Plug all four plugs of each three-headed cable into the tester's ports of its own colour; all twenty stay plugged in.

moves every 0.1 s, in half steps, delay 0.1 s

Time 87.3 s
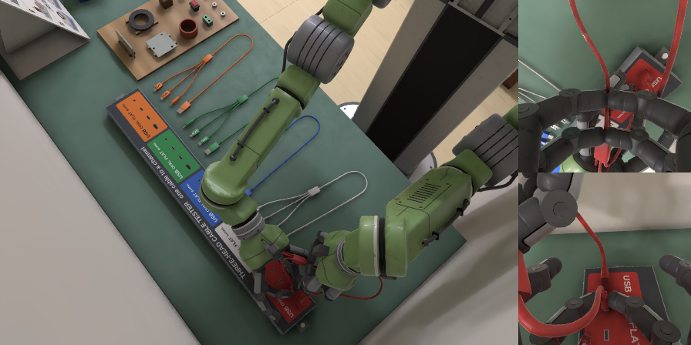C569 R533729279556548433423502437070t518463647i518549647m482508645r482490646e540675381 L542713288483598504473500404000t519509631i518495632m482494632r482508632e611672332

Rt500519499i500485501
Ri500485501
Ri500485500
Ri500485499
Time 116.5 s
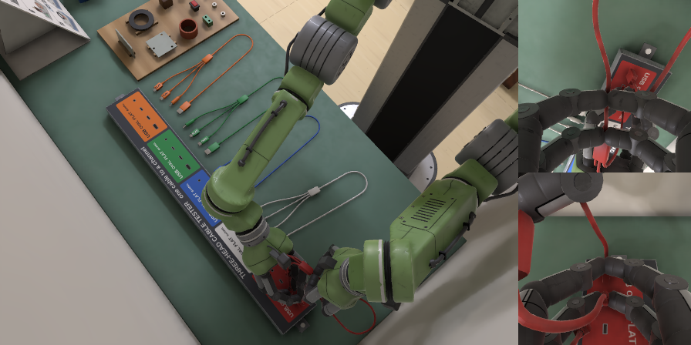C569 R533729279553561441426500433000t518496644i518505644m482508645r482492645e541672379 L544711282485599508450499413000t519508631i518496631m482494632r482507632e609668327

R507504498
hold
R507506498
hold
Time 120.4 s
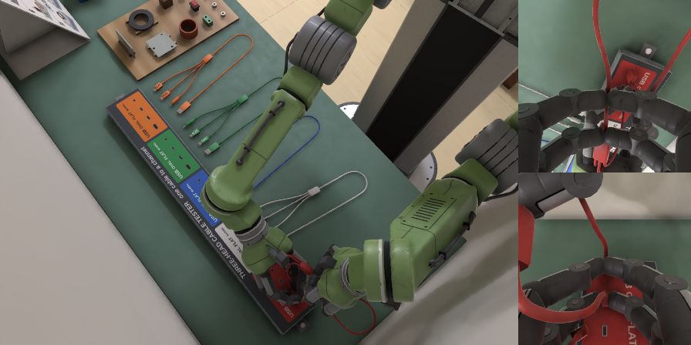C569 R533730279554559439425500433000t518494644i518505644m482508645r482491646e541672379 L544711282485598508450499413000t519508631i518496631m482494632r482507632e609668327

R506506499497500498500t500496501i500504502m500497500r500505499
R504506501494500495500i500503501m500497499
R504508501492500494500
R503508502492500494500t500514493i500481489m500476487r500525487
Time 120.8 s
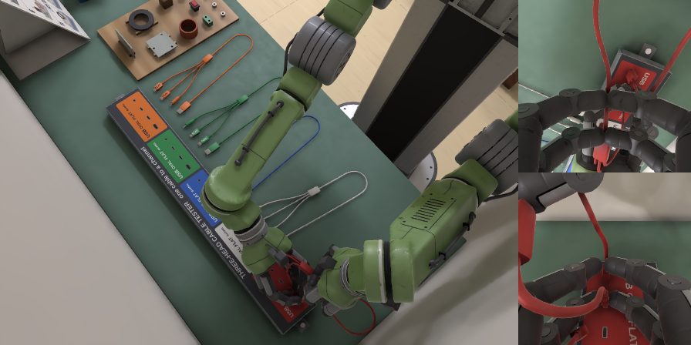C569 R533730279555555438425499433002t518490645i518508645m482510646r482490647e540673379 L544711282485598508450499413000t519508631i518496631m482494632r482507632e609668327

R503506502t500528482i500463472m500460470r500541469
R505508504t500533475i500457461m500452458r500549456
Rt500531477i500458462m500453459r500548457
Ri500458463m500454460r500547458
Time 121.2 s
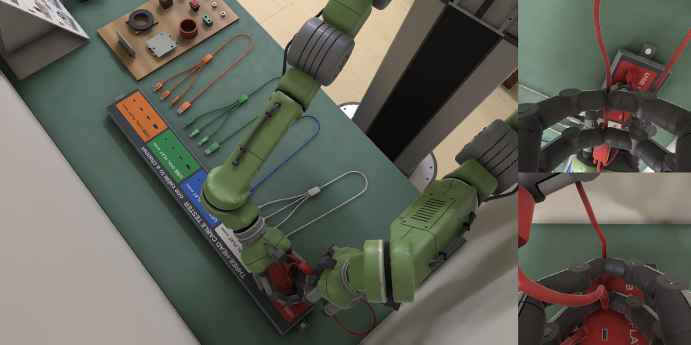C569 R533731279556553436425499434000t518496642i518505643m482508645r482492645e540674380 L544711282485598508450499413000t519508631i518496631m482494632r482507632e609668327

R502508504t500530478i500457463
hold
Rm500454461r500547459
hold
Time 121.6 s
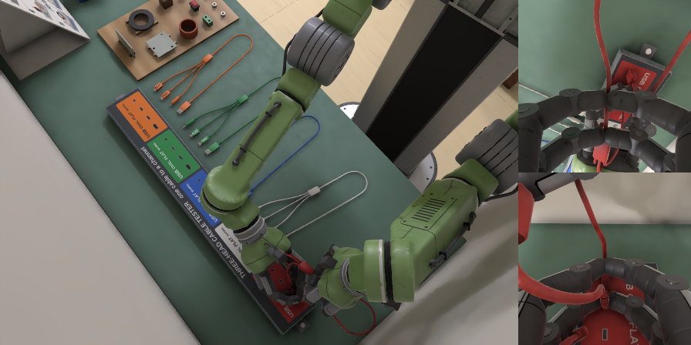C569 R533731279556553436425499433000t518496643i518505643m482508645r482492645e540674379 L544711282485598508450499413000t519508631i518496631m482494632r482507632e609668327

Rt500531479i500456463
hold
Rt500531478
R503506502t500531477i500456462
R503502502
R500498503
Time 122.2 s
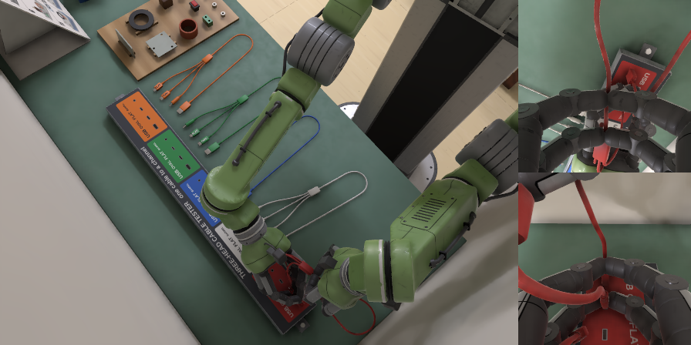C569 R533731279556553436425499433000t518496643i518505644m482508645r482492645e540674379 L544711282485598508450499413000t519508631i518496631m482494632r482507632e609668327

hold
hold
hold
Rt500508495i500477487m500475484r500527483
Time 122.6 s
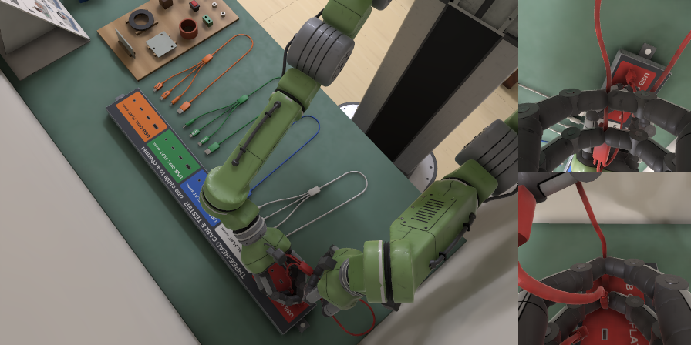C569 R533731279556553436425499433000t518496643i518505644m482508645r482492645e540674380 L544711282485598508450499413000t519508631i518496631m482494632r482507632e609668327

Rt500487504i500511503m500509499r500491499
Rt500488503
Rm500510498r500490498
Rm500512500r500489500
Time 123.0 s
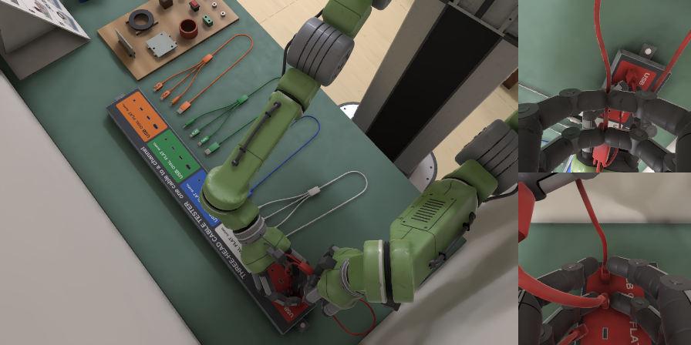C569 R533731279556553437425499433013t518485646i518514646m482515643r482485644e540674380 L544711282485598508450499413000t519508631i518496631m482494632r482507632e609668327

Rm500505502r500495502
Rm500501503r500499502
Rm500497503r500502502
Rr500503501
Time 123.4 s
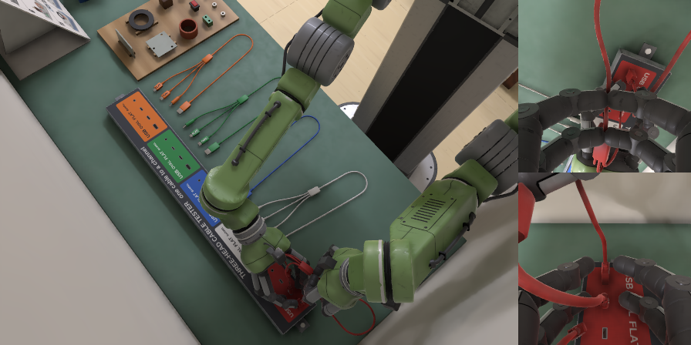C569 R533731279556553436425499433016t518484647i518516647m482520646r482480646e540674380 L544711282485598508450499413000t519508631i518496631m482494632r482507632e609668327

Rr500505502
Rr500505502
Rr500505501
hold
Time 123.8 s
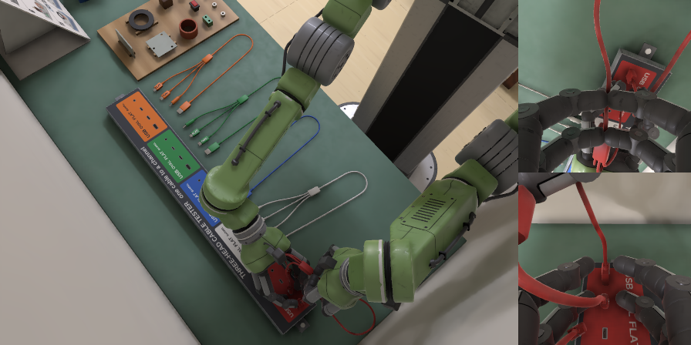C569 R533731279556553437425499433016t518484646i518516647m482518646r482484648e540674380 L544711282485598508450499413000t519508631i518496631m482494632r482507632e609668327

R502498501498500499500r500502498
R496492505495500496500r500499497
R491484508492500494500r500497497
R493484510494500495500r500497499
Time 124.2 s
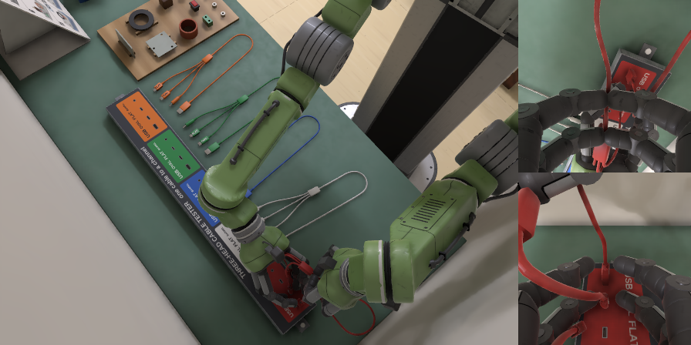C569 R532729280557550435425499433016t518484647i518516647m482518646r482484645e539674380 L544711282485598508450500413000t519508631i518496631m482494632r482507632e609668327

Rr500498501
hold
hold
hold
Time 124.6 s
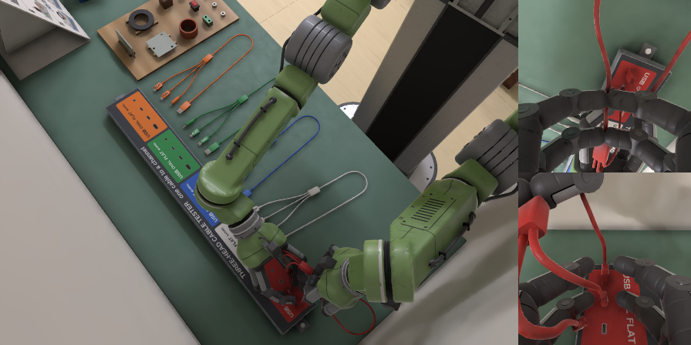C569 R532728280558549435425499433016t518484647i518516647m482518646r482482646e539674381 L544711282485598508450499413000t519508631i518496631m482494632r482507632e609668327

hold
hold
hold
Rt500503500i500497500m500495500r500505500
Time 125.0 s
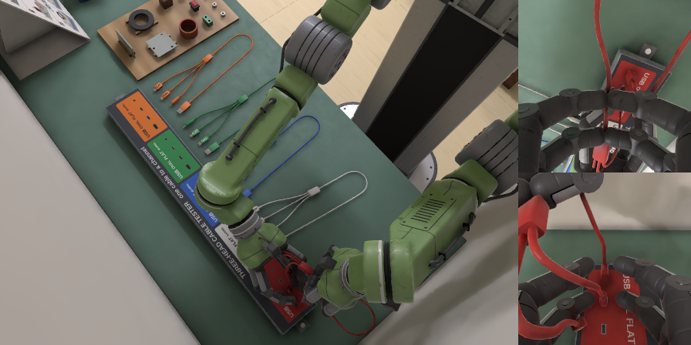C569 R532728280558549435425499433016t518484647i518516647m482518646r482482646e539674381 L544711282485598508450499413000t519508631i518496631m482494632r482507632e609668327

hold
hold
hold
hold
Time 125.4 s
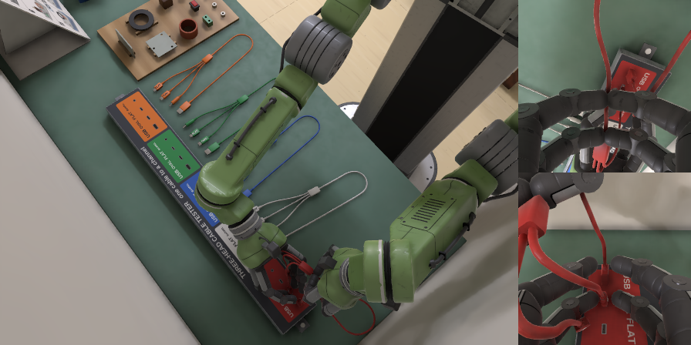C569 R532728280558549435425499433010t518487646i518513647m482513646r482487646e539674381 L544711282485598508450499413000t519508631i518496631m482494632r482507632e609668327

hold
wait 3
Rt500505500i500495500m500495500r500505500
hold
Rt500505500i500494500
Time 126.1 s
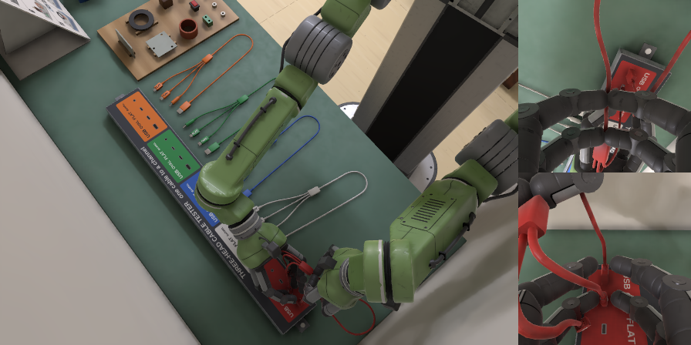C569 R532728280558549435425499433006t518489647i518511647m482511647r482489647e539674381 L544711282485598508450499413000t519508631i518496631m482494632r482507632e609668327

Rt500505500i500494500m500499500r500500499
Rt500505500i500494500m500500499r500500499
Rt500505500i500494500
Rt500506500i500493499
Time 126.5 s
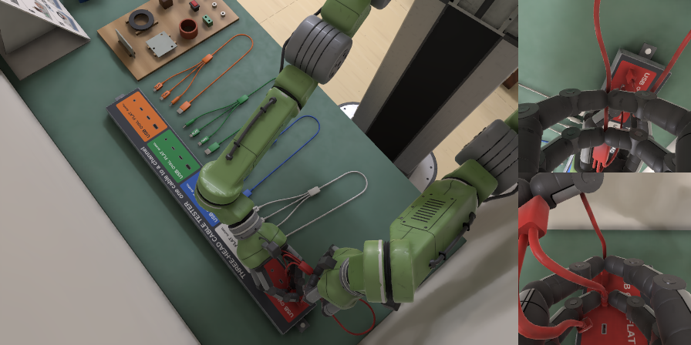C569 R532728280558549435425499433000t518494647i518507648m482510647r482489646e539674381 L544711282485598508450499413000t519508631i518496631m482494632r482507632e609668327

Rt500505497i500491496m500494498r500506498
Rt500517490i500474485m500477489r500523489
Rt500529480i500458468m500461475r500538475
Rt500536472i500451455m500454462r500546462
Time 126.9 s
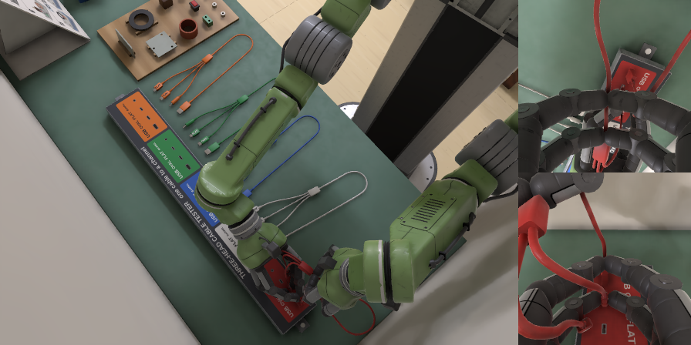C569 R532728280558549435425499433000t518495647i518505648m482508646r482491646e539674381 L544711282485598508450499413000t519508631i518496631m482494632r482507632e609668327

Rt500536473
Rt500535474m500455463r500546463
hold
R503498500503500502500
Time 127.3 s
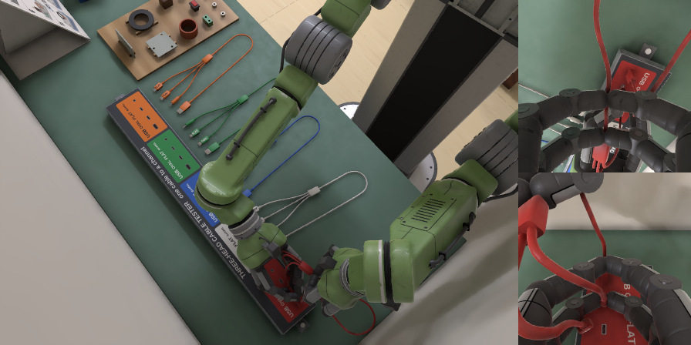C569 R532728280558549435425499433000t518497646i518505648m482507645r482491646e539674381 L544711282485598508450499413000t519508631i518496631m482494632r482507632e609668327

R504500498506500505500
R507500498505500506500
R507498498505500506500
R507498498
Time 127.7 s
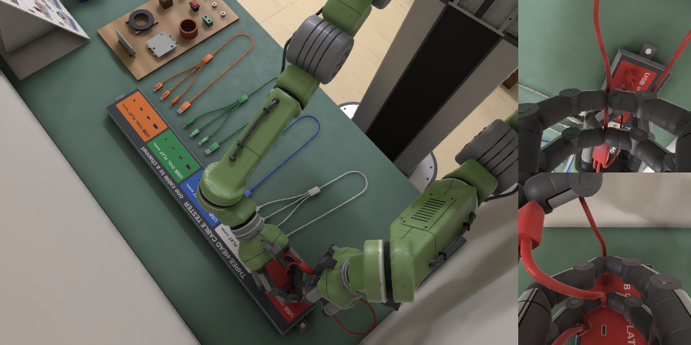C569 R532728280556553436425499434000t518497646i518505648m482507645r482491646e540674380 L544711282485598508450499413000t519508631i518496631m482494632r482507632e609668327

R505498496
R504500498502500501500
R504500498
hold
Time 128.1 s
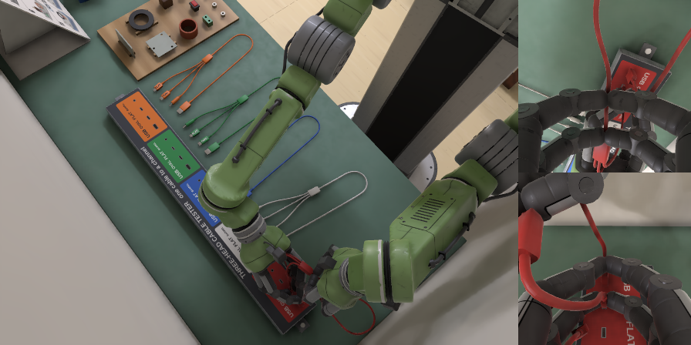C569 R533728279555555437425499433000t518497646i518505648m482507645r482491645e540673380 L544711282485598508450499413000t519508631i518496631m482494632r482507632e609668327

hold
hold
hold
hold
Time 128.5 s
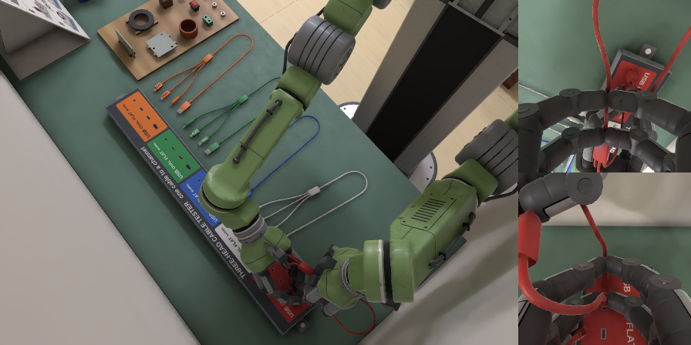C569 R533728279555555437425499433000t518497646i518505648m482507645r482491646e540673380 L544711282485598508450499413000t519508631i518496631m482494632r482507632e609668327

hold
hold
hold
hold
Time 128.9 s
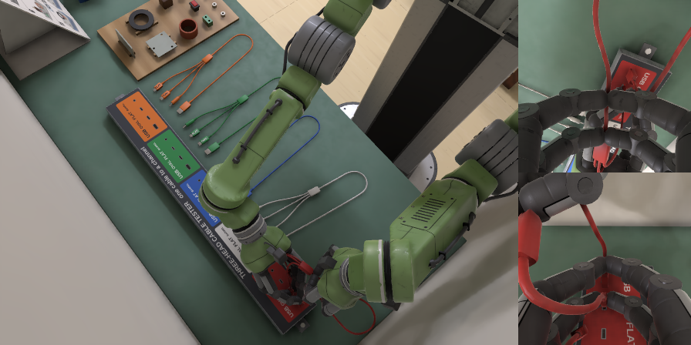C569 R533728279555554437425499433000t518497646i518505648m482507645r482491646e540673380 L544711282485598508450499413000t519508631i518496631m482494632r482507632e609668327

hold
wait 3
R503496500506500505500
R504494498513502509500
R507494498517504515500
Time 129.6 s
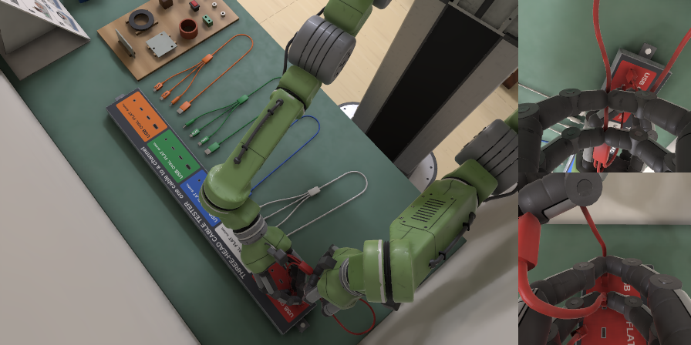C569 R533728279553559439425500434000t518497646i518505648m482507645r482491646e541672380 L544711282485599508450499413000t519508631i518496631m482494632r482507632e609668327

R507494498517504515500
R504496498510502510500
hold
R504500498
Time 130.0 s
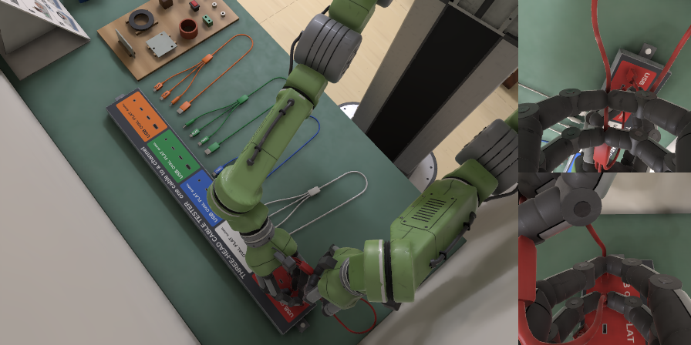C569 R533728279548566443424499435000t518497646i518505648m482507645r482491646e543671379 L544711282485598508450499413000t519508631i518496631m482494632r482507632e609668327

hold
hold
hold
hold
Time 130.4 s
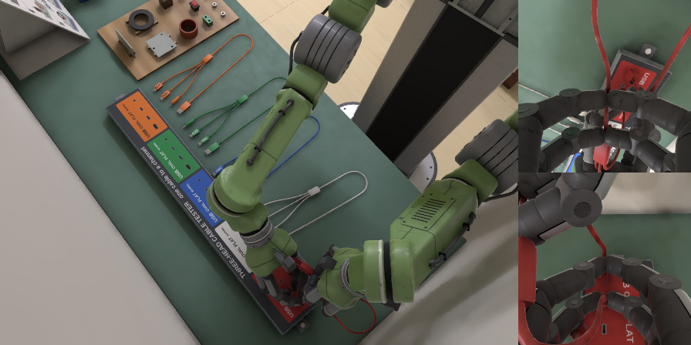C569 R533728279548566443424499435000t518497646i518505648m482507645r482491646e543671379 L544711282485598508450499413000t519508631i518496631m482494632r482507632e609668327

hold
hold
hold
R506500499
R506502499
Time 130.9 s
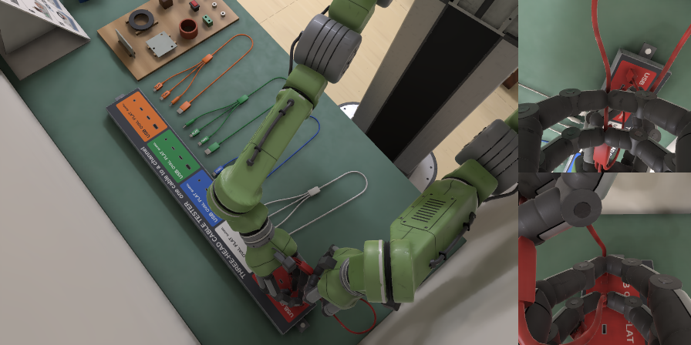C569 R533728279548566443424499435000t518497646i518505648m482507645r482491646e543671379 L544711282485598508450499413000t519508631i518496631m482494632r482507632e609668327

R506504499
R506506499 Lt500487491i500518486m500520486r500481486
R506508499 Lt500488492i500517488m500518487r500483488
R506508499
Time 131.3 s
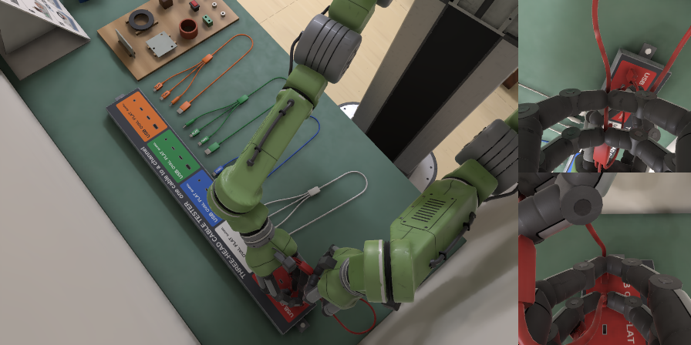C569 R533728279548566443424499435000t519497646i518505648m482507645r482491646e543671379 L544711282485598508450499413000t519508631i518496631m482494632r482507632e609668327

R506510499
hold
Lt500487491i500518486m500520486r500481486
Li500518487m500519486r500482487
